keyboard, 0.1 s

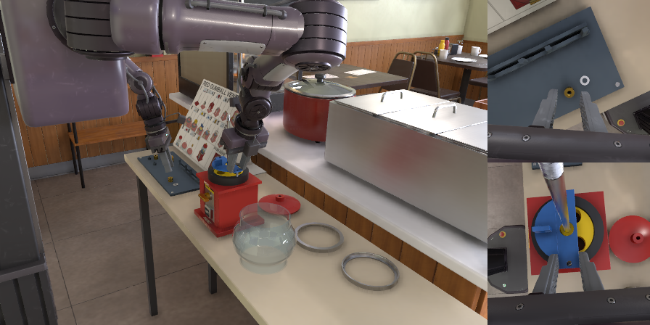R -12 434 1000, -20 92 35, 86 -1 52, 27. L -241 555 1271, 25 97 0, 0 0 -100, 30. Base. Camera 618, 1 39 92, 100 -1 0

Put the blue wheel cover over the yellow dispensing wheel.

R> x26
